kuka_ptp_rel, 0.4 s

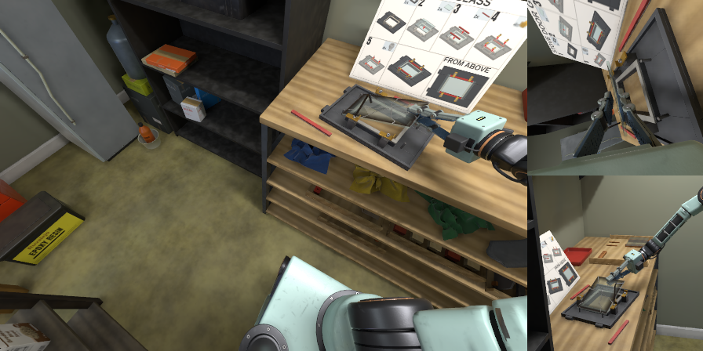R joints 57 38 42 116 79 43 -61, 600 35 971, 60 72 -35, -9 -37 -92, 12. Torso joints 271. Base. Head 30 58. Camera -21 170 1392, 46 27 -85, 51 -86 0

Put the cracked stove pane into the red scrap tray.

PTP_REL {A1 0.10, A2 0.17, A3 0.20, A4 0.01, A5 0.40, A6 0.04, A7 -0.50}
GRIP(0.2)
